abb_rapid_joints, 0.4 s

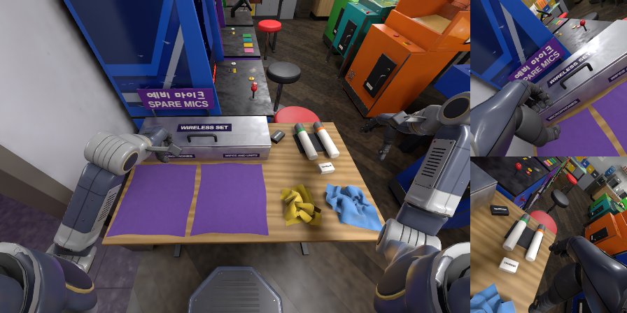R joints 54 49 -22 92 37 -101 -16, 498 -439 233, 0 0 -100, 100 0 0, 96, tips 15 -12 123, 21 106 124, 4 106 125, -13 107 122, -28 104 102. L joints 60 40 -66 125 22 -90 29, 473 217 212, 19 1 -98, -98 -1 -19, 39, tips 16 -23 124, 21 -74 125, 4 -78 125, -12 -76 122, -28 -78 109. Torso joints 606. Base. Head 0 52. Camera 108 0 660, 61 0 -79, 0 -100 0
T_ROB_R: MoveAbsJ [54.3,48.6,-21.8,91.7,36.9,-100.5,-15.6], vmax, fine, tool0;
T_ROB_R: g_MoveTo 96.0;
T_ROB_R: Set_thumb [14.9,-12.0,123.1];
T_ROB_R: Set_index [21.1,105.7,124.2];
T_ROB_R: Set_middle [3.9,106.3,125.3];
T_ROB_R: Set_ring [-12.6,106.7,121.6];
T_ROB_R: Set_little [-28.2,104.4,102.2];
T_ROB_L: MoveAbsJ [59.7,39.8,-66.3,124.8,22.2,-90.0,28.6], vmax, fine, tool0;
T_ROB_L: g_MoveTo 38.9;
T_ROB_L: Set_thumb [15.6,-22.6,123.8];
T_ROB_L: Set_index [21.0,-74.5,125.2];
T_ROB_L: Set_middle [4.1,-78.4,124.9];
T_ROB_L: Set_ring [-12.4,-76.1,121.7];
T_ROB_L: Set_little [-27.6,-77.8,109.4];
Set_torso [605.6];
Set_base [0.0,0.0,0.0];
Set_head [0.1,52.0];

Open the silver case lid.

T_ROB_R: MoveAbsJ [54.3,48.7,-21.7,91.8,36.9,-100.7,-15.5], vmax, fine, tool0;
T_ROB_L: MoveAbsJ [47.1,41.3,-67.3,116.0,11.4,-81.4,36.9], vmax, fine, tool0;
T_ROB_L: g_MoveTo 40.1;
T_ROB_L: Set_thumb [14.7,-19.3,123.7];
T_ROB_L: Set_index [20.9,-74.5,125.2];
T_ROB_L: Set_middle [4.1,-75.1,124.8];
T_ROB_L: Set_ring [-12.5,-74.8,121.7];
T_ROB_L: Set_little [-27.5,-76.8,109.4];
Set_torso [604.7];
